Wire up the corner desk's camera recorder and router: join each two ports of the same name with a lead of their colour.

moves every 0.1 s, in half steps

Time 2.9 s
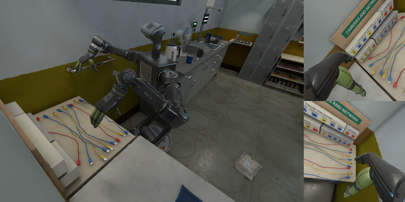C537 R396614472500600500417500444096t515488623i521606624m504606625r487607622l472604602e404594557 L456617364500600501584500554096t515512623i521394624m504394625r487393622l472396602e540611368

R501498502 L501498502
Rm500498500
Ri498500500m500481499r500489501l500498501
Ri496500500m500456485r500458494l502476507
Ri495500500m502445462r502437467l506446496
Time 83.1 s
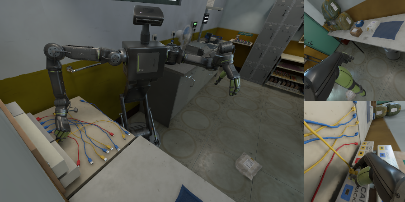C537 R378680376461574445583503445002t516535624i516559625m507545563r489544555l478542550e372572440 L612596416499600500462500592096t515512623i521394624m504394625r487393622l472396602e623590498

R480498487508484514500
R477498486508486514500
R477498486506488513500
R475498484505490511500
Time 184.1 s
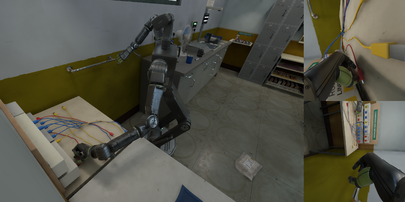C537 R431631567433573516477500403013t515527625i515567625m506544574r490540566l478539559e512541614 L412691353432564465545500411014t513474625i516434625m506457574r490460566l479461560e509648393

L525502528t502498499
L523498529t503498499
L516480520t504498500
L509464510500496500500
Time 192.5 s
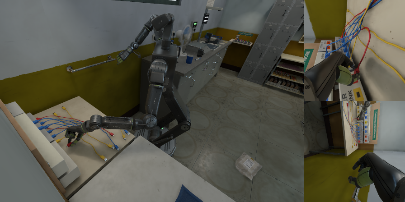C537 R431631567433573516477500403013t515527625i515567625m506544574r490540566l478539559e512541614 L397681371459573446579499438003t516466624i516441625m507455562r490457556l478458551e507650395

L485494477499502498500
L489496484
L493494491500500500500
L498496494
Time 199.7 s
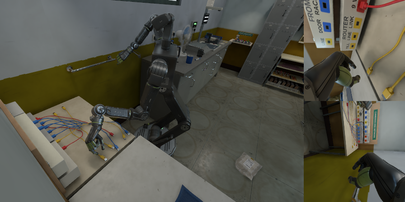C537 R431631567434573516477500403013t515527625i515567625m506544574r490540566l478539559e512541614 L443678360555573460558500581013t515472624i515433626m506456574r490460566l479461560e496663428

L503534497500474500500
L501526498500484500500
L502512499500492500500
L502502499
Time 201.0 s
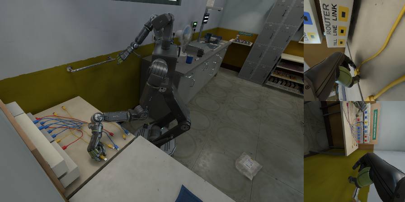C537 R431631567434573516477500403013t515527625i515567625m506544574r490540566l478539559e512541614 L444691359559573466551500586013t514472624i515433626m506456574r490460566l479461560e495663429

hold
L502504501
hold
Lt502501501
L502504499t502496501i501506500
L502500499500494500500t501496500
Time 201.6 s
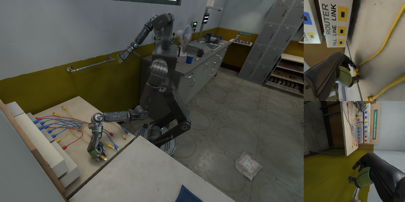C537 R431631568433573516477500403013t515527625i515567625m506544574r490540566l478539559e512541614 L444691359558573465551500586012t514472625i515434626m506456574r490460566l479461560e495663429

L503498497500488500500t501494500i501507500
L503498497t501494500i501507500
Lt501495500i501507500
Lt501494498i501508498
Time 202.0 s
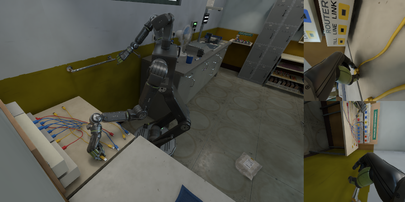C537 R431631567434573516477500403013t515527625i515567625m506544574r490540566l478539559e512541614 L444691359560573468547500588004t515467625i516440627m506456574r490460566l479461560e493663429

L502496501t502481493i503520492m500500497r500500498l500499498
L504482501t504470486i506530484r500500497l501500497
L505464503500506500500t502477491i504521490m500500497l501499497
L508458508500518500500t502484495i503515494m500500497r500500497l501499497e533508485
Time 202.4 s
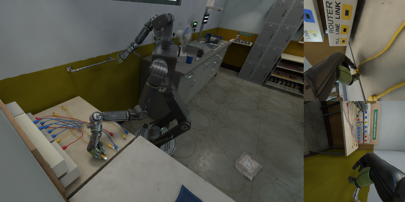C537 R431631567434573516477500403013t515527625i515567625m506544574r490540566l478539559e512541614 L445687359560573467548500588002t515466624i516442625m506456571r490460563l479461557e494663429

L513462515500530500500t502485495m500500497r500500497e558510476
L517464518500536500500t502483494i503517493m500500497l500500498e564510482
L516464520500536500500t502485495i502516494m500500497r500500497l500500498e560508492
L514466519500536500500m500500497l500500498
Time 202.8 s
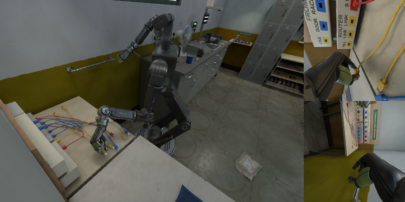C537 R431631567434573516477500403013t515527625i515567625m506544574r490540566l478539559e512541614 L447679362550573453568500573003t515466624i516441626m506456568r491460560l479460554e507665426

L511470518500536500500m500500497r500499497l500499498
L506476513500536500500m500500497l500499498
L496484507500536500500m500500497
L488492503500536500500m500499498r499499499l500499499
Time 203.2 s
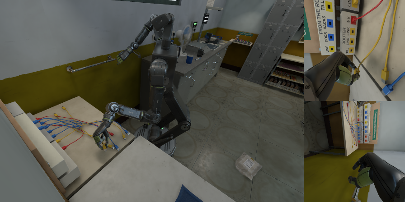C537 R431631567434573516477500403013t515527625i515567625m506544574r490540566l478539559e512541614 L447674365535573441586500551003t515466624i516441626m506456564r491459557l479459552e518665423

L482498503500536500500
L480502502500538500500
L477502500500538500500r500499499
L477502500500536500500t502482493i503519492
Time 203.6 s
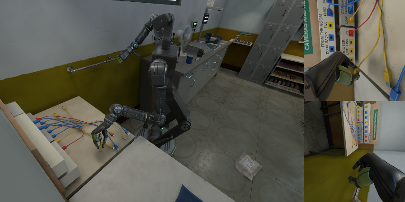C537 R431631567433573516477500403013t515527625i515567625m506544574r490540566l478539559e512541614 L442674365517573434597500525003t515466624i516441626m506455563r490458556l478458551e525663417

L479504500500536500500t502485495i503516494r500499499
L479504500500538500500
L477502500500538500500
L477502500501536502500t502483494i502517493
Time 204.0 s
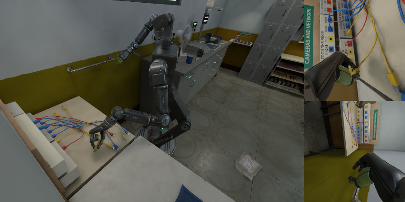C537 R431631567433573516477500403013t515527625i515567625m506544574r490540566l478539559e512541614 L436675364498573432600500497003t515466624i517441626m506455563r490457556l478458551e531658408

L479504500500536500500t502485495i502516494
L479504498500536500500i502516494
L477502498500538500500t502483494i502517493
L477502498500538500500
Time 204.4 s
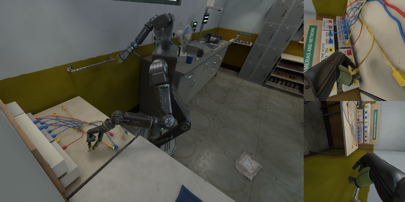C537 R431631567433573516477500403013t515527625i515567625m506544574r490540566l478539559e512541614 L430676364479573435595500469003t515466624i516441625m506455563r490457556l478458551e535650397

L476506496502536499500t503480492i504520491
L471512487502536499500t503476490i505524489
L469518478501534502500t503480492i503521491
L473518472501524502500t503477491i501524489
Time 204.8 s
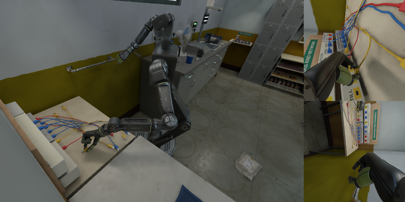C537 R431631567433573516477500403013t515527625i515567625m506544574r490540566l478539559e512541614 L424679361463573443584500445002t514465624i518441625m506455563r490457556l478458551e534636383

L480514472502516499500t505474489i503527487
L487506485502510499500t505482493i498520491m500500499l500500499
L497500497t506486496i499516494
Li501515494
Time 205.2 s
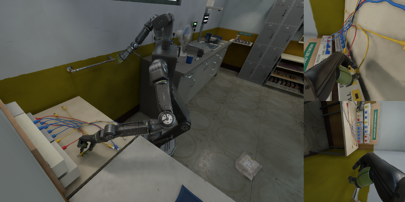C537 R431631567433573516477500403013t515527625i515567625m506544574r490540566l478539559e512541614 L421682357459574446579500439003t514466624i517441625m506455562r490457556l478458550e530629378

hold
hold
hold
hold
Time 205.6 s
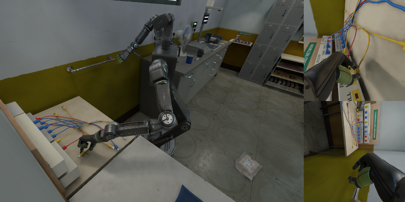C537 R431631567433573516477500403013t515527625i515567625m506544574r490540566l478539559e512541614 L421682357459574446579500439004t517467624i516442625m506455562r490457555l478458550e530629378

L499496504
hold
hold
hold
L492494488498502499500t501484495l500500501
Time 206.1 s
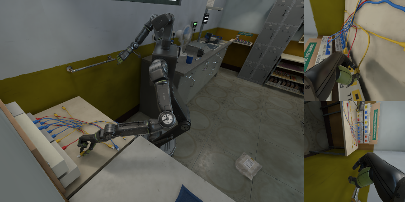C537 R431631567433573516477500403013t515527625i515567625m506544574r490540566l478539559e512541614 L421681357459574446579500439004t517467624i516442625m506455562r490457555l478458550e530629378

L485490477
L480490474498502499500
L483494478
L489494484
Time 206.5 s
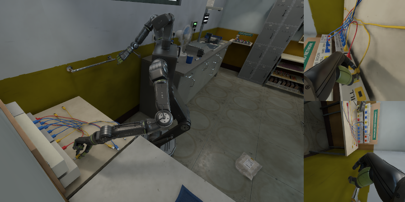C537 R431631567433573516477500403013t515527625i515567625m506544574r490540566l478539559e512541614 L417680352459573446578498438003t516466624i516441625m506455562r490457556l478458551e525626375

L493496491
L496496495
L496496495
L496496495
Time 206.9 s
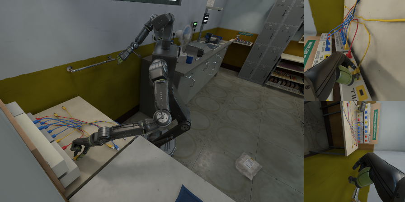C537 R431631567433573516477500403013t515527625i515567625m506544574r490540566l478539559e512541614 L415680350459573446578498438003t516466624i516441625m506455562r490457556l478458551e524625375

L496498495t500484494l501500500
L497498497
L499496498t500482494i503517494m500500501
Lt500479492i503520492
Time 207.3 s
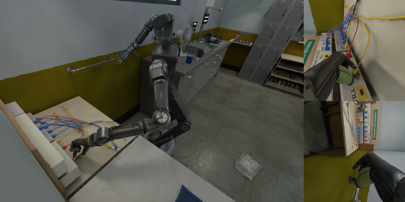C537 R431631567433573516477500403013t515527625i515567625m506544574r490540566l478539559e512541614 L415680349459573446578498438003t516466624i516441625m506455562r490457556l478458551e523625374

Lt501476491i504524490
Lt501474488i505527487
Lt503468485i507532483
L499500498496502501500t503467484i507534482
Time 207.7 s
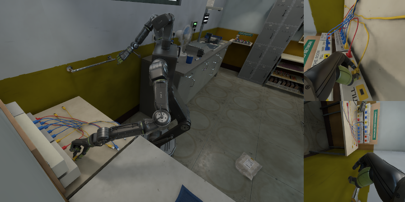C537 R431631567433573516477500403013t515527625i515567625m506544574r490540566l478539559e512541614 L415680349459573446578498438002t516465624i516441625m506455563r490457556l478458551e523625374

L499500496494506502500
L498500492493510498500
L497500490492514492500
L497498488491514490500
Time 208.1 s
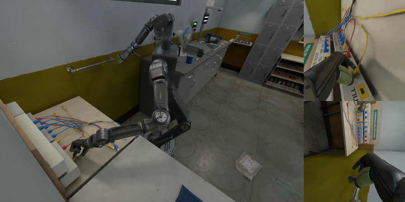C537 R431631567433573516477500403013t515527625i515567625m506544574r490540566l478539559e512541614 L415681348457572445574493433002t516465624i516441625m506455563r490457556l478458551e521623374

L496496487490514488500
L493498481488518487500
L489498476486518487500
L491498476490510493500t499469484i507534481
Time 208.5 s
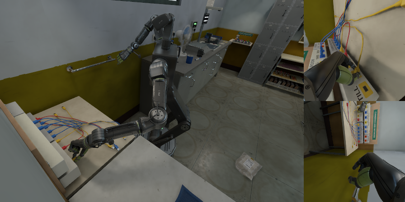C537 R432631568433573516477500403013t515527625i515567625m506544574r490540566l478539559e512541614 L414680347456572446563481425001t520464623i516440626m506455563r490457556l478458551e517620372

L492500477t500469484
hold
L494502485499498502500
L495502489505488509500
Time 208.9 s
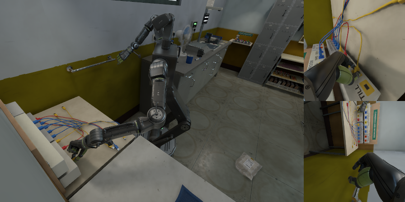C537 R432631568433573516477500403013t515527625i515567625m506544574r490540566l478539559e512541614 L413680346456572446562480424000t521462623i516439626m506455563r490457556l478458551e516620372

L498502492511478516500
L499502496514474519500e522512504
L501500498514476519500
L501498498510484512500
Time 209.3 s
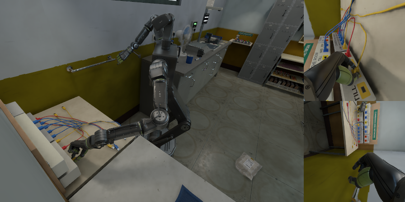C537 R431631567433573516477500403013t515527625i515567625m506544574r490540566l478539559e512541614 L414680346456572446575496434001t517463623i516440626m506455563r490457556l478458551e521623373

Lt504469484
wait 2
Lt502483494i503519493
Lt499500500i500501500
L499498498t500502500i500498500
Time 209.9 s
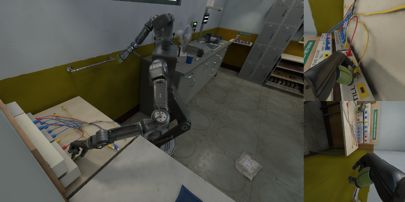C537 R431631567433573516477500403013t515527625i515567625m506544574r490540566l478539559e512541614 L414680346456572446577498436003t517464623i517439626m506455563r490457556l478458551e521623374

Lt500504500i499496500
Lt499506500i499495499m500500502r500501502l500501501
Lt499507500i499495499m500502506r500502506l500500503
Lt498505501i499498500m500501504r500502506l500501503
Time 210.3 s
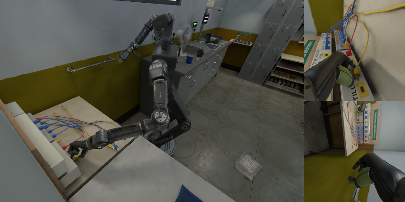C537 R431631567433573516477500403013t515527625i515567625m506544574r490540566l478539559e512541614 L414680346457572445577498436011t516470623i516434625m506456565r490458558l478459552e521623374

Lt499502501m500502505r500502504l501502506
Lm500502504r500501504
Li500501500r500500504l500500503
L507492510m500500502l500500502
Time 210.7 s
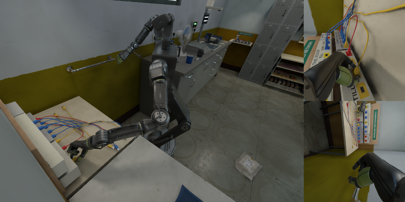C537 R431631567433573516477500403013t515527625i515567625m506544574r490540566l478539559e512541614 L414680346457572445577498436012t516472624i515433626m506458571r490460564l478460558e521623374

L517484524t499501500m500499502
L532474539500496500500t499500500r500500501
L544466554500490500500m500499502e559518517
L544468552500482500500e556552536
